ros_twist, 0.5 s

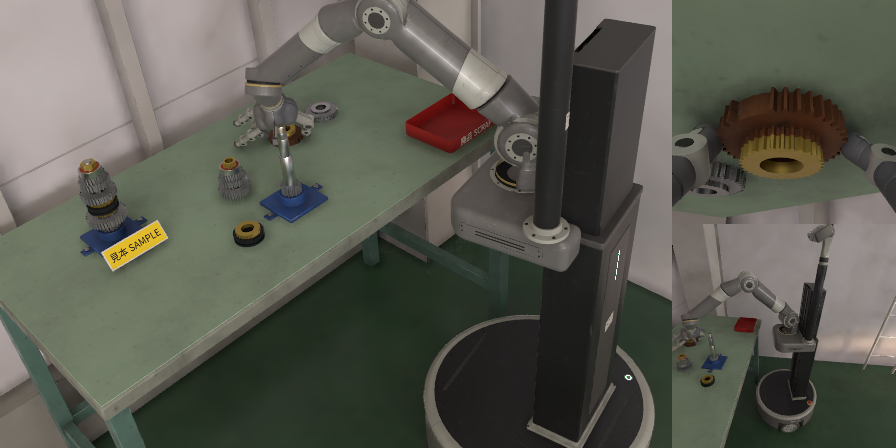R 750 8 23, 30 -46 -84, 84 55 0, 86, tips 0 -57 176, 30 124 158, 0 53 178, -30 127 154. Base. Camera -527 1307 1094, 52 -59 -61, -80 -59 -11

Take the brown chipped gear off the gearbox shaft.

twist: {linear: {x: 0.000, y: -0.001, z: 0.028}, angular: {x: 0.11, y: 0.06, z: 0.00}}
gripper: {position: 0.104}
thumb: {thumb_x: 0.000, thumb_y: -0.016, thumb_z: 0.000}
index: {index_x: 0.000, index_y: 0.000, index_z: 0.000}
middle: {middle_x: 0.000, middle_y: 0.023, middle_z: 0.000}
ring: {ring_x: 0.000, ring_y: -0.006, ring_z: 0.002}
cmd_vel: {linear: {x: 0.000, y: 0.000}, angular: {z: 0.000}}
